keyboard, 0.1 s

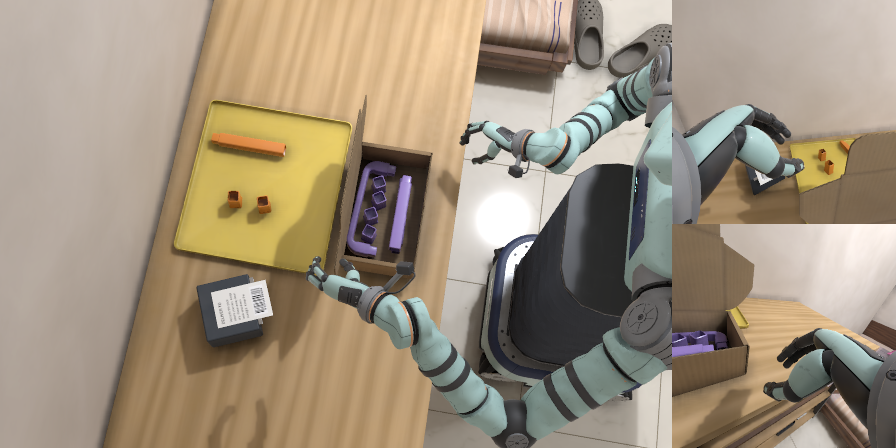R 252 1695 693, -54 83 -14, -46 -15 87, 33, tips 13 16 104, 18 62 105, 4 62 105. L -39 1500 395, -22 67 71, 97 24 8, 33, tips 12 -16 104, 18 -62 105, 3 -63 106. Base. Camera 2567, -2 95 30, 100 2 0

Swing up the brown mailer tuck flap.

R> f3 L> d1 f3 x1
